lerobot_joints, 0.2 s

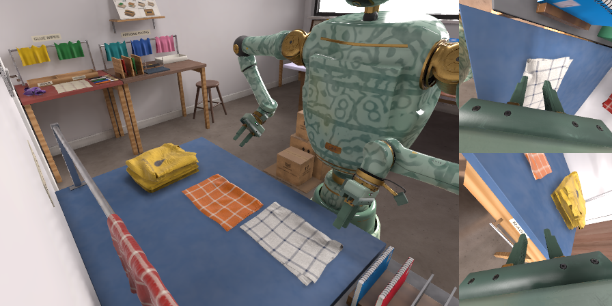R joints 36 91 -124 125 84 80 49, 214 -419 809, 84 -1 -54, 51 -33 79, 34. L joints 41 53 -78 139 45 -99 22, 350 172 835, 48 -9 -87, 88 1 48, 31. Torso joints 323. Base. Camera 904 426 1376, -52 -69 -50, -78 62 -4
{"right_j1.pos": 35.9, "right_j2.pos": 90.8, "right_j3.pos": -123.8, "right_j4.pos": 124.6, "right_j5.pos": 83.6, "right_j6.pos": 79.8, "right_j7.pos": 49.4, "right_grip.pos": 31, "left_j1.pos": 40.9, "left_j2.pos": 53.0, "left_j3.pos": -77.8, "left_j4.pos": 139.0, "left_j5.pos": 45.5, "left_j6.pos": -98.6, "left_j7.pos": 22.2, "left_grip.pos": 28, "t1.pos": 323.2, "forward.pos": 0.0, "left.pos": 0.0, "turn_left.pos": 0.0}

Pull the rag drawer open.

{"right_j1.pos": 31.5, "right_j2.pos": 83.2, "right_j3.pos": -126.7, "right_j4.pos": 116.5, "right_j5.pos": 76.1, "right_j6.pos": 91.9, "right_j7.pos": 41.0, "right_grip.pos": 31, "left_j1.pos": 40.9, "left_j2.pos": 53.0, "left_j3.pos": -77.7, "left_j4.pos": 139.0, "left_j5.pos": 45.5, "left_j6.pos": -98.7, "left_j7.pos": 22.2, "left_grip.pos": 28, "t1.pos": 323.2, "forward.pos": 0.0, "left.pos": 0.0, "turn_left.pos": 0.0}
